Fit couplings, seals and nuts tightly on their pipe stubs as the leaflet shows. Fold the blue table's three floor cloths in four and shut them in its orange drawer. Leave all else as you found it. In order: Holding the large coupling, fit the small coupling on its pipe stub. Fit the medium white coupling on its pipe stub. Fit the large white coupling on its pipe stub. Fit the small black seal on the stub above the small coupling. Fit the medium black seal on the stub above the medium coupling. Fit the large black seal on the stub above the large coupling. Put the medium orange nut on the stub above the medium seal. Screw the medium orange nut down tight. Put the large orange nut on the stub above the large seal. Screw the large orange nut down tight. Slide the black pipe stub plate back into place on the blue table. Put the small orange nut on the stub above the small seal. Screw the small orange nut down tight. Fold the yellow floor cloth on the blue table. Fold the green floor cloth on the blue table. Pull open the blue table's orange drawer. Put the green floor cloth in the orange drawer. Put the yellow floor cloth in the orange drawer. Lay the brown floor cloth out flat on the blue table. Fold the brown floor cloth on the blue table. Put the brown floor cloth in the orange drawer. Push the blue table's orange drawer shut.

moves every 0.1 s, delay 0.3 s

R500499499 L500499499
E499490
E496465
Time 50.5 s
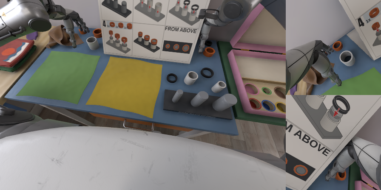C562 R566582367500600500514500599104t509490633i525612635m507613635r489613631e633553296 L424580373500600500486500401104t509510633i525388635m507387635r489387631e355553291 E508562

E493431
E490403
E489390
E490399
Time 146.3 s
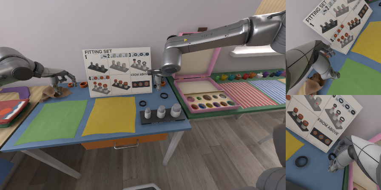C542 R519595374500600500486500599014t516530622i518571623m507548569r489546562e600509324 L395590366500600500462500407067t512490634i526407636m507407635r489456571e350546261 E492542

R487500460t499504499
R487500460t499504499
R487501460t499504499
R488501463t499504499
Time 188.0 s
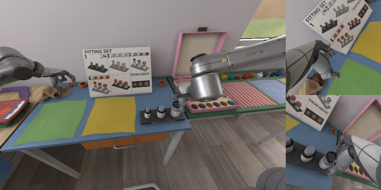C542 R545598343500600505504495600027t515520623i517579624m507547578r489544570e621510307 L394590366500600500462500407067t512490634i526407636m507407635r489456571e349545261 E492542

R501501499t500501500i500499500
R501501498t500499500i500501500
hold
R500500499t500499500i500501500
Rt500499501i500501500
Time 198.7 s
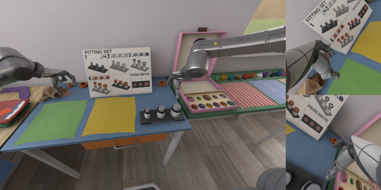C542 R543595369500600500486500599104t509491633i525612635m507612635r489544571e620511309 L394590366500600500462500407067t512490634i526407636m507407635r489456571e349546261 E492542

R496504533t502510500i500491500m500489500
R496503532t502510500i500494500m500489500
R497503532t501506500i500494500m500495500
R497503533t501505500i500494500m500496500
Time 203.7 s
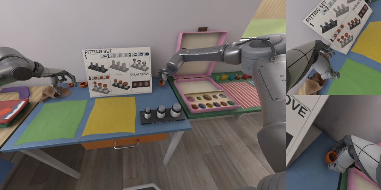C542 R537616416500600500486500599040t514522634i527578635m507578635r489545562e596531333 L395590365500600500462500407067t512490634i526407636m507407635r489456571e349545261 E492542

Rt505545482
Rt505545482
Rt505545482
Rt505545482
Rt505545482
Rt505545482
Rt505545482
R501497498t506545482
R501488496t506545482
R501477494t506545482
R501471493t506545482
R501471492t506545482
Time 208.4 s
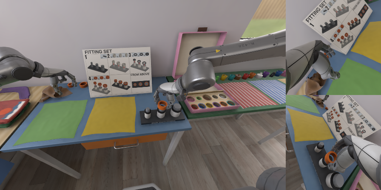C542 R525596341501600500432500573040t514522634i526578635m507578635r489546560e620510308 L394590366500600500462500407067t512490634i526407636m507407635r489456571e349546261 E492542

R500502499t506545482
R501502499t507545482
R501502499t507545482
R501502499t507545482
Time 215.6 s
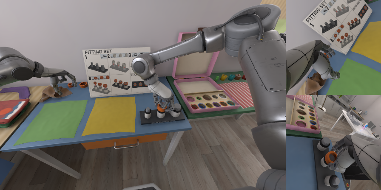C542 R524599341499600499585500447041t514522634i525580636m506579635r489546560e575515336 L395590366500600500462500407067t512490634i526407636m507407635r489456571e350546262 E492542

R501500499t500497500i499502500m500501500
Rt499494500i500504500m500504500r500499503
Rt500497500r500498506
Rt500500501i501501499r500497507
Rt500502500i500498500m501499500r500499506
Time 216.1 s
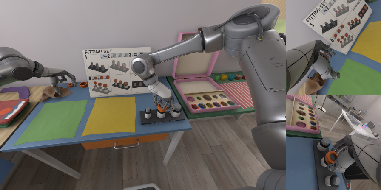C542 R524599341500600500585500447046t514520634i525583636m506582635r489546560e575515336 L395590366500600500462500407067t512490634i526407636m507407635r489456571e350545261 E492542

R501500499500496500500i500497500m501498500r500500505
R501500499500479500500r500500503e492493499
R501499499500461500500r500500502
R501498498500451500500
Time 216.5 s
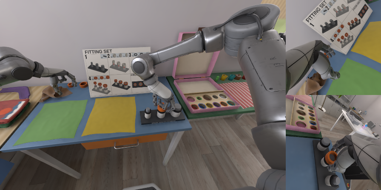C542 R524599341500600500585500447051t513518634i526585635m506585636r489543568e575515336 L395590366500600500462500407067t512490634i526407636m507407635r489456571e350545261 E492542

R501499498500449500500
R501499499501448500500e502484493
R502499499501449500500
R502498499500449500500
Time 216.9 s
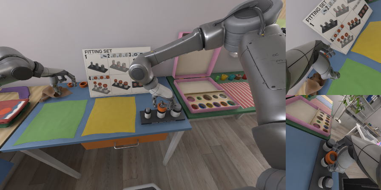C542 R524599340500600499600500491048t513519634i525583636m507583636r489544571e572511335 L395590366500600500462500407067t512490634i526407636m507407635r489456571e350545261 E492542

R502498499500449500500
R501498499501449500500e533491486
R501499499501449501500
R501499499500449501500e549496477
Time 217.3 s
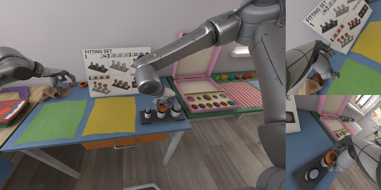C542 R525599341500600499580500561048t513519634i525583636m507583636r489544571e577506331 L395590366500600500462500407067t512490634i526407636m507407635r489456571e350545261 E492542

R502499500500449501500
R502498500500449501500
R503499499500450501500e550505469
R502499499500454501500t500501500
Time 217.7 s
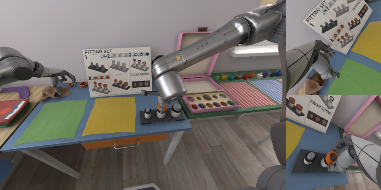C542 R524599341500600499518501598048t513519634i525583636m507583636r489544571e593503324 L395590366500600500462500407067t512490634i526407636m507407635r489456571e350545261 E492542

R501499499500458501500e526500478
R501499501500467502500e514497485
R501498502500483503500
hold
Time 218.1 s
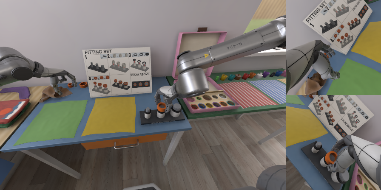C542 R524599340502600500449501586048t513518634i525583636m507583636r489544571e611504313 L394590366500600500462500407067t512490634i526407636m507407635r489456571e349546262 E492542

hold
Rt500503500i500496500m500496500
Rt501506500i500493500m500493500
Rt501505500i500491500m500490500
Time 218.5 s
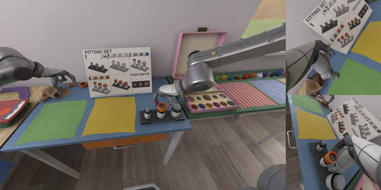C542 R525599341500600500425500567048t513519634i525583636m507583636r489544571e616503308 L394590366500600500462500407067t512490634i526407636m507407635r489456571e349546261 E492542

Rt500506499i500497499m500497499
Rt502524495i499489497m499490496r500500498
Rt504540486i498481494m499482492r500500497
Rt505546482i497477493m499479491r500500497
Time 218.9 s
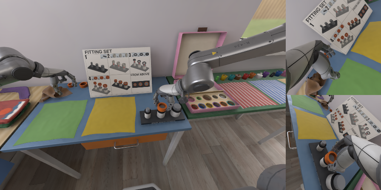C542 R525599341500600500426500567043t513520634i526579636m507579636r489544571e616503308 L395590366500600500462500407067t512490634i526407636m507407635r489456571e350546261 E492542

Rt505546482i497476493m499478491r500500497
Rt505545482i497475493r500500497
Rt505545482r500500497
R500499498500508499500t505545482m500478492r500501497e497503505
R500500498500524499500t505545482r500501497
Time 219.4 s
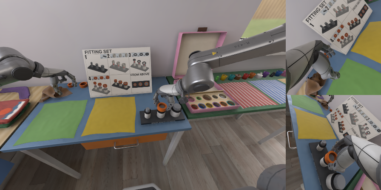C542 R525599341500600500426500567040t514523634i526579635m506578635r489544568e616503308 L394590366500600500462500407067t512490634i526407636m507407635r489456571e349546261 E492542

R499500498500537500500t505545482r500501497
R499500498501546500500t505545482r500501497
R499500498501550500500t505545482e454497532
R498500499501552500500t505545482r500501499
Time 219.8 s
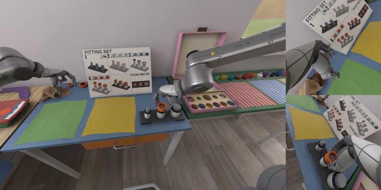C542 R525599341501600499436501577039t514523634i527579635m507578635r489545563e614504310 L394590366500600500462500407067t512490634i526407636m507407635r489456571e349546261 E492542

R498500499500552499500t505545482e442499532
R498500499500552499500t505545482
R498500500500552499500t505545482e448505523
R498500500501552499500t505545482
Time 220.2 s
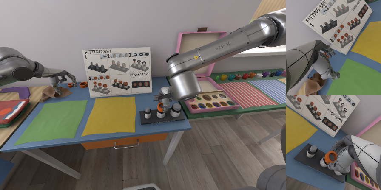C542 R525599341499600499500501600039t514522634i527578635m507578635r489546561e599503321 L394590366500600500462500407067t512490634i526407636m507407635r489456571e349546262 E492542

R498500500501552499500t505545482
R499500501500551499500t505545482
R499500501500551500500t505545482e482515510
R499500501500552500500t505545482
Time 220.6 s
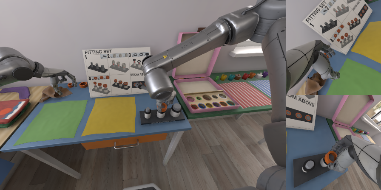C542 R525599340499600500568501574039t514523634i527579635m507578635r489546560e580504330 L395590366500600500462500407067t512490634i526407636m507407635r489456571e350546262 E492542

R499500501500552500500t505545482
R500500502500552500500t505545482
R500500502500548500500t505545482e506513504
R501500501500531500500t505545482i496474492
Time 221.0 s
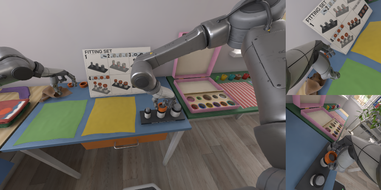C542 R524599340500600500600500509039t514523634i527579635m507578635r489546560e572510334 L395590366500600500462500407067t512490634i526407636m507407635r489456571e350545262 E492542

R501500501t505545482
R501500501501503500500t505545482
Rt505545482
Rt505544482
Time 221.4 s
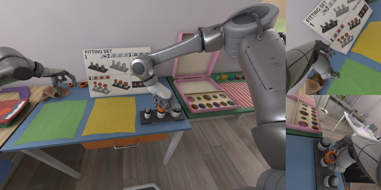C542 R524599340500600499586499449039t514523634i527579635m507578635r489546560e574515336 L395590366500600500462500407067t512490634i526407636m507407635r489456571e350545261 E492542

Rt503535489i497480495m500483494
Rt501512498i499493499m500494499
Rt500499500i500501500m500500501
Rm500501500
hold
Rt500500499i500500499m500500499
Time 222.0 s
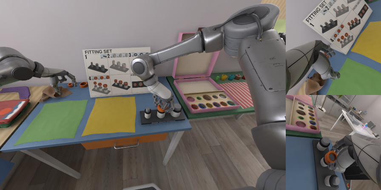C542 R524599340500600500585500447041t514522634i527580636m507579636r489546560e574515336 L395590366500600500462500407067t512490634i526407636m507407635r489456571e350546262 E492542

Rt500498500i500502500m500502500
Rt499494500i499505500m500504500r500499503
Rt499496500i499504500m500504499r500498506
Rt500499500i499501500m500502499r500497507
R501499499500496500500t500502500i500498500m500499500r500499506
R501499499500479500500i500497500m500498500r500500504
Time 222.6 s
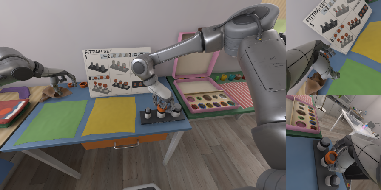C542 R524599341500600500585500447049t513518634i527584636m506583636r489546561e574515336 L395590366500600500462500407067t512490634i526407636m507407635r489456571e350545261 E492542

R501499499500461500500r500500503
R501499498500451500500t500501500
R501499498500449500500e498485495
R502499499500449500500
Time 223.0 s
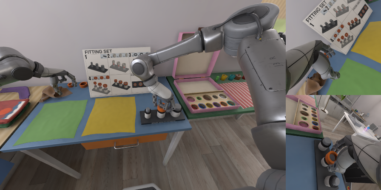C542 R524599341500600500590500457050t513518634i526584635m506584635r489544569e573515336 L395590366500600500462500407067t512490634i526407636m507407635r489456571e350545261 E492542

R502498499500448500500
R501498499501448500500
R501498499501449500500e524488488
R502499499500449500500
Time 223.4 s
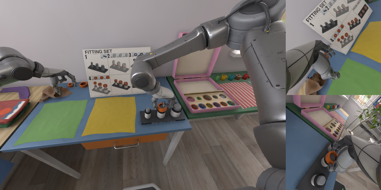C542 R524600341500600499596500527048t513519634i526583635m506583635r489543571e573509334 L395590366500600500462500407067t512490634i526407636m507407635r489456571e350545261 E492542

R502499499500449500500e541492481
R502499500500449501500
R502498499500449501500
R502499499500449501500e555503470
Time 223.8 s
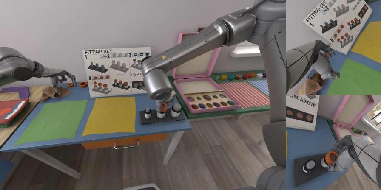C542 R524599341501600499552500585048t513519634i526583635m506583635r489543571e583504329 L395590366500600500462500407067t512490634i526407636m507407635r489456571e350545261 E492542

R502499499500450501500
R501499500500454502500
R501499500499458502500e527500477
R502499501500467502500e514495484
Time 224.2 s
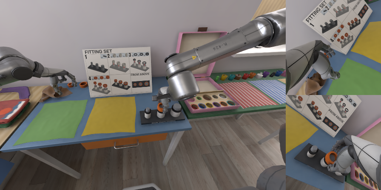C542 R524599341502600499481501598049t513519634i526583635m506583635r489543571e603504318 L395590366500600500462500407067t512490634i526407636m507407635r489456571e349545261 E492542

R501497502501483502500
hold
hold
R500500499t500503500i500497500m500497500
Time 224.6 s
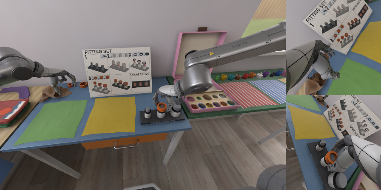C542 R524599341502600500428501570048t513519634i526583635m506583635r489543571e614503309 L394590366500600500462500407067t512490634i526407636m507407635r489456571e349545261 E492542

Rt501506500i500493500m500494500
Rt500499500i500491500m500491500
Rt500499500i499500500m500491500
Rt501516497i499493498m500495498r500500499
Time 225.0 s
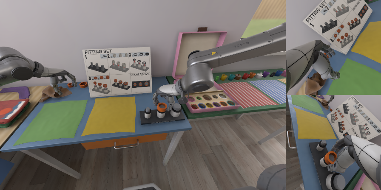C542 R525599341501600500426500567047t513519634i526582635m506582635r489543571e615503308 L394590366500600500462500407067t512490634i526407636m507407635r489456571e349545261 E492542

Rt504535491i498485496m500489495r500500497
Rt506548482i498478494m500482492
Rt505546483r500500497
Rt505546482i497476493m499479492r500500497
